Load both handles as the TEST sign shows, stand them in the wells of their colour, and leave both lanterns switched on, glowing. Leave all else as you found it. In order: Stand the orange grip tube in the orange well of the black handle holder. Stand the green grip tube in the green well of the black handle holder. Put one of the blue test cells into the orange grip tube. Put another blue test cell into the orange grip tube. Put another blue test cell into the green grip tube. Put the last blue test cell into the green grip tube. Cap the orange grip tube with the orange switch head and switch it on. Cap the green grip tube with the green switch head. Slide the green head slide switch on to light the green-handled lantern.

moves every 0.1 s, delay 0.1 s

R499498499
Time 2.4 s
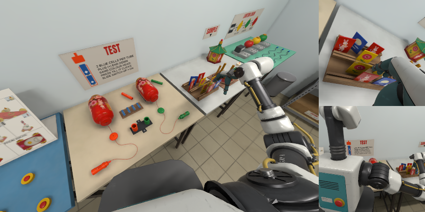C553 R594613377500600500478500598096t515488623i521606624m504606625r487607622l472604602e606591278

Rm500498500
Ri498500500m500481499r500489501l500498501
Ri496500500m500456485r500458494l502476507
Ri495500500m502444462r502436467l506446496
Rm502458456r503448447l507438468
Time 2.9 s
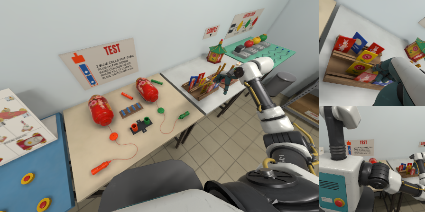C553 R594613377500600500478500598087t515488623i518605624m504573618r487578620l473590608e606591278

Ri498500500m502481468r502475456l504462454
Rl502488462
Rm500499494l500500484
Rm500500495r500501495l501500495
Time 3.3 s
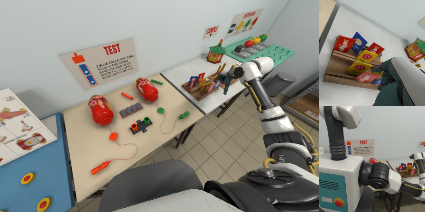C553 R594613377500600500478500598072t515488623i516605624m506543579r490539571l478539565e606591278

R499495499
R499488499e500492499
R499480498501500500500l500500499e498485500
R500472498e496480501
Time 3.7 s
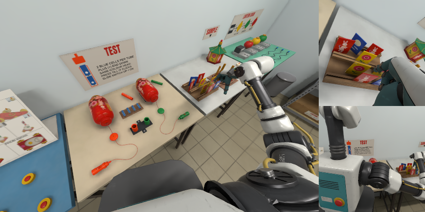C553 R594612378500600500478500598072t515488623i516605624m506543574r490540567l479539560e606592279

R499472498e495480502
R499473499e494481503
R499478500e494482502
R499480499e495482501
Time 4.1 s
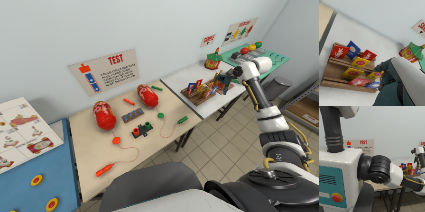C551 R593611381500600500478500598072t515488623i516605624m506543574r490540566l479539560e603592283

R499480499e496482501
R499481499e496483501
R499481499e496482501
R499484499e496482499
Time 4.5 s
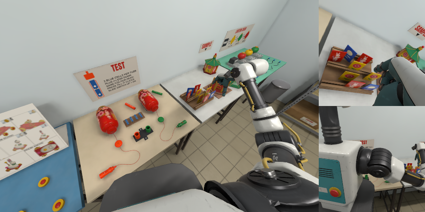C550 R593612383500600500478500598072t515488623i516605624m506543574r490540566l479539560e601594286

R499491499e497488499
hold
R499500499499500500500
hold
